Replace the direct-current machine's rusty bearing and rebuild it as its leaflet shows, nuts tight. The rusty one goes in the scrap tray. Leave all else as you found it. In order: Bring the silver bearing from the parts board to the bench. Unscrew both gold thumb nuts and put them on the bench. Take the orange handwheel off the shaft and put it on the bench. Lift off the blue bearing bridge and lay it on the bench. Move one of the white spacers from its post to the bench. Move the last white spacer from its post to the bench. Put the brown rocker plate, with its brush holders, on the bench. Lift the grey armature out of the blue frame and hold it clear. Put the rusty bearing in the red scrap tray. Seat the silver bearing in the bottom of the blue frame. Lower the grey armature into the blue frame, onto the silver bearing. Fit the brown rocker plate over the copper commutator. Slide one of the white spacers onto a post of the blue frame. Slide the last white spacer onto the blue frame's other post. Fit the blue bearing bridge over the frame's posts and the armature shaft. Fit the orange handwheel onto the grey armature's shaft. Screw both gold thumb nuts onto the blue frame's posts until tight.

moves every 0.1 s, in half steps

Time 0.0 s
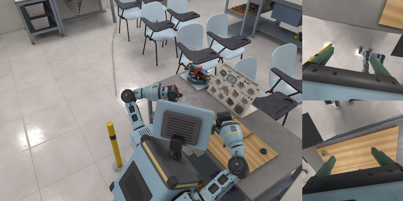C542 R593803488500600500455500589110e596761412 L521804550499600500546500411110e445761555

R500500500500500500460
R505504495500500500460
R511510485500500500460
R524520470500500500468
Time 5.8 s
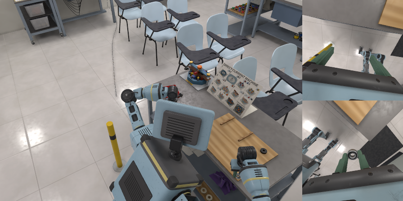C542 R604795418500600500598500479031e601760344 L521804550499600500546500411110e445761555

R500498502502604500500
R500500500500604500500e502504501
R500498500500604500500
R500500500500604498500e500500502
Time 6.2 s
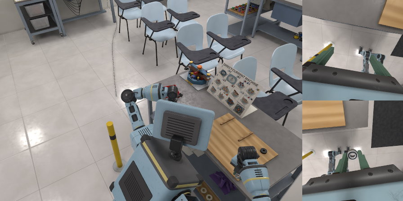C542 R604795418500600500562500421031e601761344 L521804550499600500546500411110e445761555

R500500500500604498500
R500500500500604500500e500500500
R500498500500600500500e507510502
R500500500500584500500e512518505
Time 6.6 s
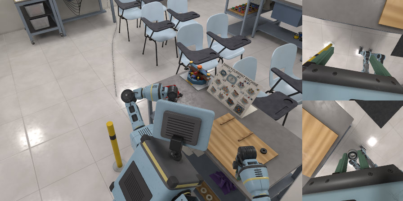C542 R604795418500600500477500403031e601761345 L521804550499600500546500411110e445761555

R500500500500566500500
R500500500500538500500
hold
hold
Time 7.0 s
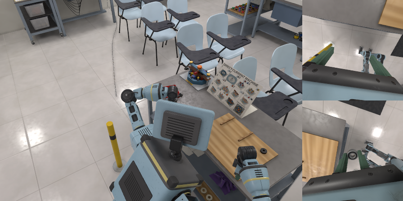C542 R604795418500600500448500415031e602762345 L521804550499600500546500411110e445761555

R500500500500500500500
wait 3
L498500500500502500500
L494502501498504499500
L493504504497506497500e488512501
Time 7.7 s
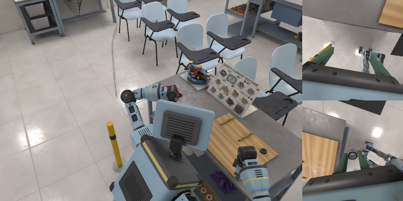C542 R604795418500600500448500415031e602762345 L520804551500600498544499410110e444762555

L491504504497508497500e485510499
L490504502495510497500e486516501
L488506503495512495500e486524503
L488508503495514495500e482528504
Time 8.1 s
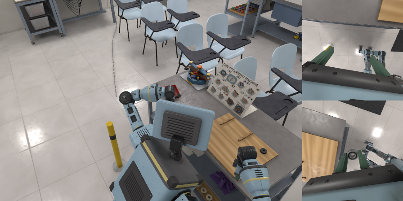C542 R604795418500600500448500415031e602762345 L518806551503600495536494407110e441766555

L488510501492518494500e483534506
L489512498492520492500e485536506
L493514498492524492500e485536506
L495514495492528492500e492540508
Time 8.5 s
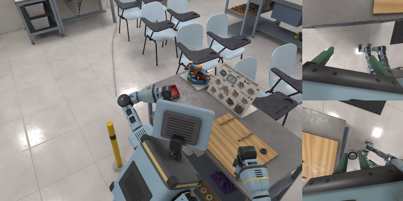C542 R604795418500600500448500415031e602762345 L516808551508599489522487403110e437774557

L498516490491530490500e494548510
L503516487493532487500e498550511
L506516484493536487500e505546511
L510516481493540487500e513546513
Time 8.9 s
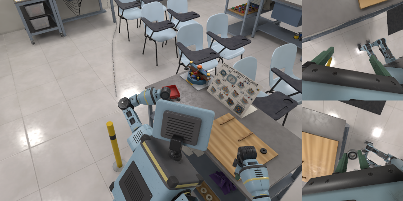C542 R604795418500600500448500415031e602762345 L517812548513597479492480402110e437785559

L515516478495544487500e520550516
L519514475496546484500e528544516
Re500502502 L524510470496548484500e532542515
L527506467498550484500e541538517
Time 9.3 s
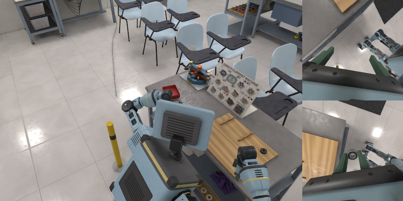C542 R604795418500600500448500415031e602763345 L520815543515595471461479410110e442795562

L530504462500556484500e552534518
L529504460503556485500e553526516
L529498460505556485500e557520515
L529494460506556484500e559510513
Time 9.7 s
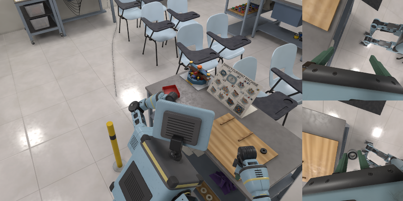C542 R604795418500600500448500415031e602763345 L528815533512593467421489440110e454801566

L528494460509556486500e560502510
L526492461511554487500e558494509
L524490461512554489500e559484506
L522488464514552490500e557478505
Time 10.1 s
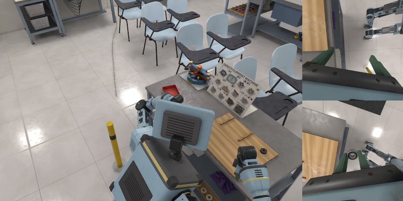C542 R604795418500600500448500415031e602763345 L534813524508595471402501478110e467800568

L519488467515550492500e554478503
L515488468515548492500e549476500
L513488470515546494500e549468497
L510488475516542496500e540466496
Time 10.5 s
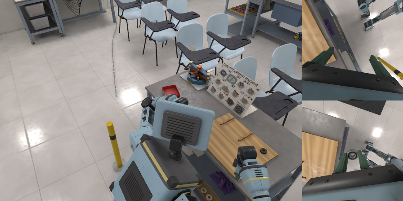C542 R604795418500600500448500415031e602762345 L537810517503598480401506515110e479794568

L509490477516538496500e536468495
L507490480516534496500e534470494
L506490484514530499500e531468493
L505492486514526499500e522466491
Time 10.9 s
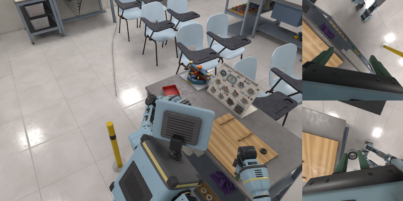C542 R604795418500600500448500415031e602762345 L539808514501599490408505538110e487786567

L503494489512522499500e519470491
L502494491510520500500e517476492
L502494493508516500500e515484494
L501496496506510501500
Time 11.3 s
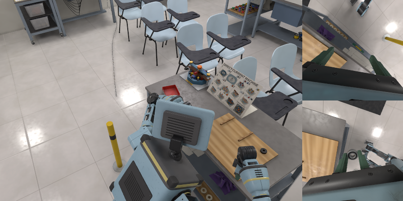C542 R604795418500600500448500415031e602762345 L539806511500600499415501553110e491781565

L500498498504506501500
hold
hold
B499501502
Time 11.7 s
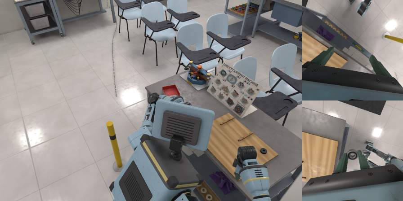C542 R604795418500600500448500415031e602762345 L539806511500600500416500554110e492781565

B494503507
L500500500 B487506515
B480510523
B473514532
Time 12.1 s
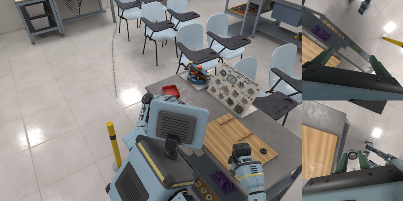C542 R597795425500600500453500412031e600763350 L527806514500600500413500550110e480781565

B467517540
B461519546
B455521552
B450523558
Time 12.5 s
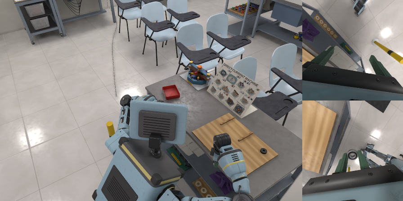C542 R575795441500600500466500406031e589762366 L492806519500600500407500536110e441781562

B446525563
B443526567
B441526570
B439527573
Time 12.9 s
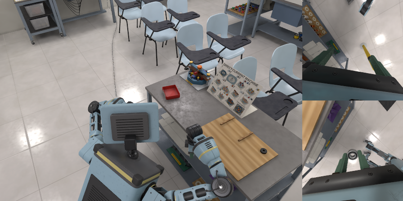C542 R540795457500600500487500401031e570762387 L443806516500600500401500516110e385781548

B437528574
B436529574
B437528573
B439528572
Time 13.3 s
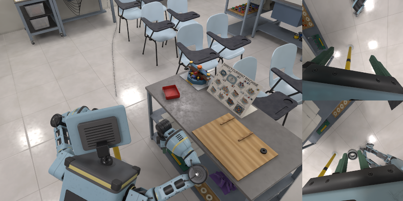C542 R498795466500600500510500401031e544762404 L390806501500600500400500493110e327781519

B442527569
B444525566
B448524561
B452522557
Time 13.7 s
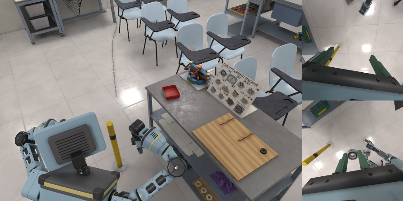C542 R466795466500600500528500404031e518762415 L353806481500600500403500475110e282781483

B457520551
B463518545
B470515536
B475513530
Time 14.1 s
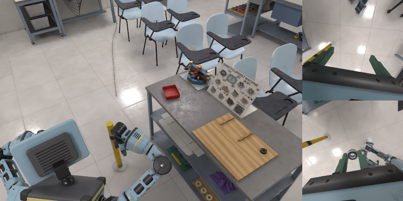C542 R438795462500600500542500409031e500762419 L325806460500600500408500461110e256781453

B482509522
B489506513
B496503506
B503502505
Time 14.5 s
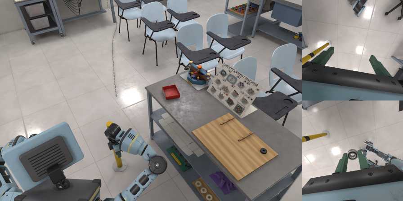C542 R432795460500600500545500411031e493762420 L319806454500600500410500457110e248781442

B511503512
B518505522
B525508532
B531511540
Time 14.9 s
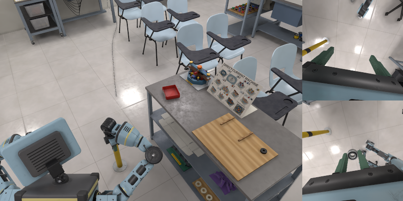C542 R422795474500600500552500414031e488763435 L310806459500600500413500451110e242781442

B537514547
B543516554
B548517560
B553519567
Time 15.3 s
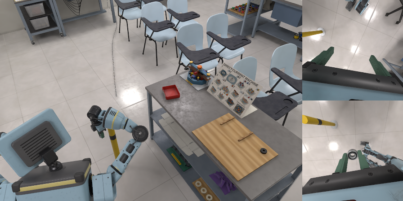C542 R399795498500600500564500423031e468762472 L290806467500600500421500438110e224781440

B556521571
B559522575
B561523578
B562524579
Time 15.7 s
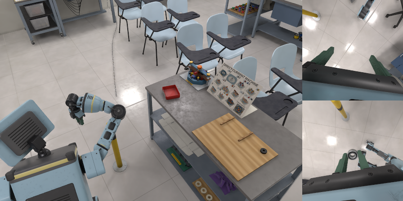C542 R351795531500600500582500442031e430762519 L254806473500600500440500420110e200781431

B562524579
B562524579
B561523578
B559522576
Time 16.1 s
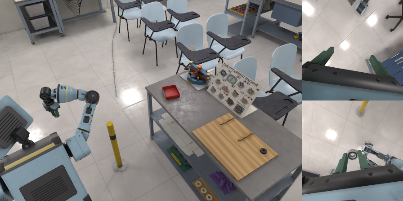C542 R306795548500600500592500461031e379762557 L224806471500600500458500409110e177781416

B557521572
B553520567
B549518562
B543515555
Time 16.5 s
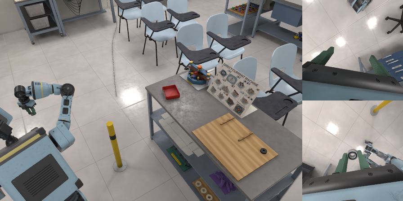C542 R254795556500600500599500483031e329762579 L192806461500600500480500402110e161781399

B537513547
B532511540
B526509533
B519506524
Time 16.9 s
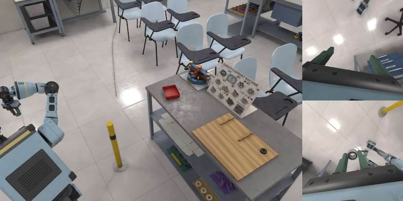C542 R228795554500600500600500495031e297762587 L177806453500600500492500400110e154781387

B511503515
hold
hold
hold
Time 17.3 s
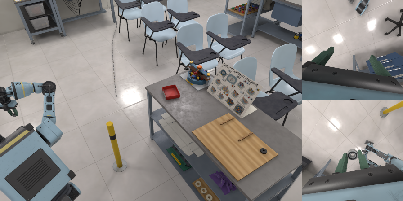C542 R226795554500600500600500496031e290762588 L176806452500600500494500400110e152781384

hold
hold
B501500499
B503498497
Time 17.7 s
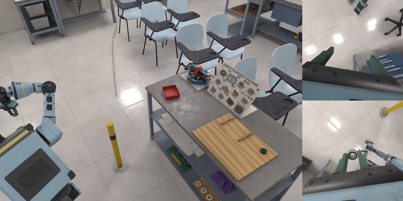C542 R226795554500600500600500496031e291762588 L176806452500600500493500400110e152781385

B508496494
B512493490
B516491486
B520489483
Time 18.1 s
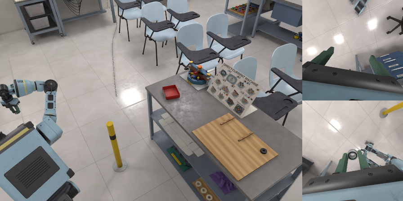C542 R226795561500600500600500493031e292762593 L174806460500600500491500400110e148781393

B524487480
B527485477
B530483474
B533481471
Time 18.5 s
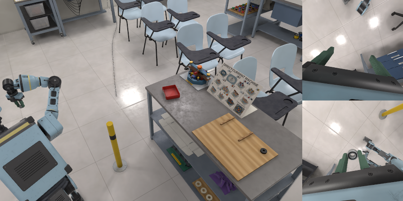C542 R229795579500600500599500485031e296762604 L168806483500600500482500402110e139781415

B537479469
B541476465
B543475463
B546473460
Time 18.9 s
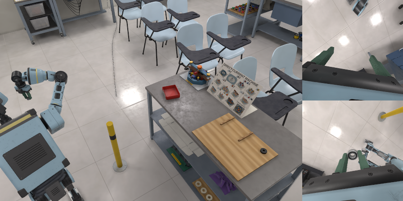C542 R234795604500600500597500474031e304762620 L164806515500600500472500404110e127781449

B548472458
B550470456
B553468454
B556467452
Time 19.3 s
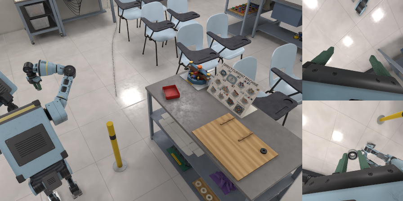C542 R246795634500600500592500461031e317762640 L163806556500600500459500409110e118781495

B557466451
B559465449
B559464448
B560464447
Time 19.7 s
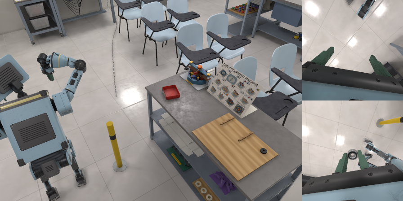C542 R263795665500600500585500447031e334763660 L170806602500600500445500417110e116781548

B562463446
B563462445
B563462445
B563462445
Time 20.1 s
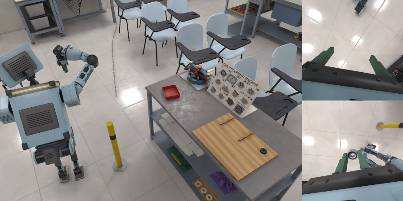C542 R288795696500600500575500433031e357763679 L185806649500600500431500427110e122781605

B563462445
B563462445
B561463447
B561463447
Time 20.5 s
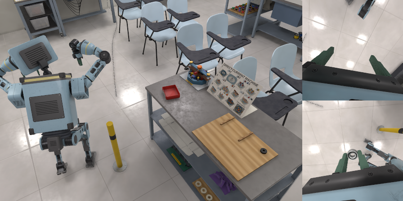C542 R317795722500600500562500422031e382763693 L207806693500600500420500440110e138781660

B560464447
B559465448
B557466450
B556467452
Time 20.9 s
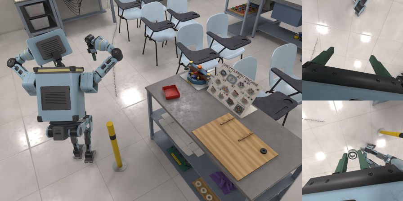C542 R347795741500600500549500413031e407763702 L235806730500600500412500453110e162781709

B554468453
B552469455
B549471458
B547473459
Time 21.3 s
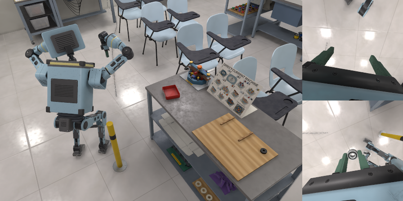C542 R376795754500600500537500407031e431763707 L263806758500600500406500466110e189781748

B544474461
B542476464
B539478467
B535480470
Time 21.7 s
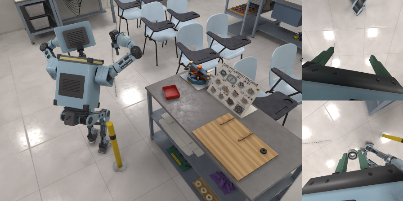C542 R400795761500600500526500404031e450763709 L288806778500600500403500476110e214781777

B532482473
B528484476
B524486479
B521488481
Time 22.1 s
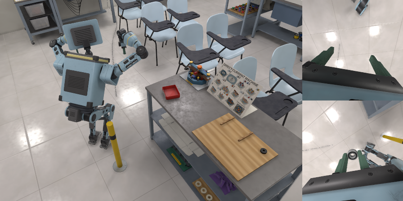C542 R417795764500600500519500402031e463763709 L306806789500600500401500483110e233781794

B518490484
B514493489
B510495492
B505497495
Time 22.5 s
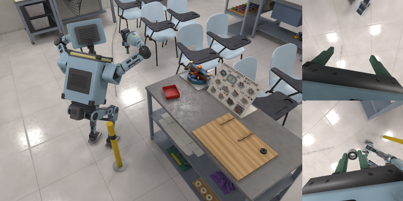C542 R424795765500600500516500401031e470763708 L314806794500600500401500487110e243781803

B502499498
B504501496
B509502490
B515502482
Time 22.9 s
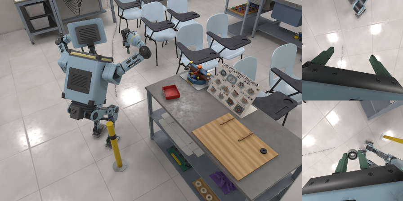C542 R426795765500600500514500401031e471762708 L317806796500600500401500489110e245781806

B521503475
B526504469
B530504464
B535505458
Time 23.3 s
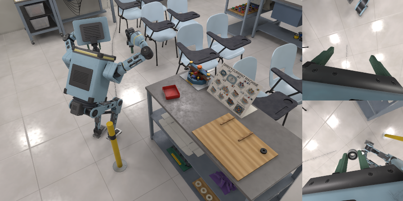C542 R437795767500600500504500400031e475762706 L331806809500600500400500499110e260781824

B540506452
B545506446
B548506442
B552506437
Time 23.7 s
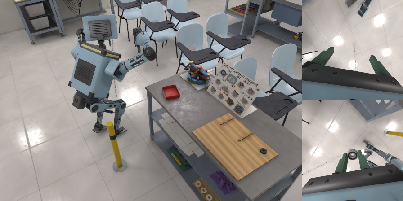C542 R455795768500600500487500401031e482762701 L358806827500600500401500516110e289781853

B556506433
B559507430
B561507427
B563507423
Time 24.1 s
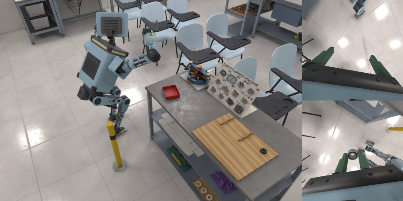C542 R478795764500600500465500406031e490763693 L397806843500600500407500537110e334781883

B566507420
B568507419
B569507418
B568507418
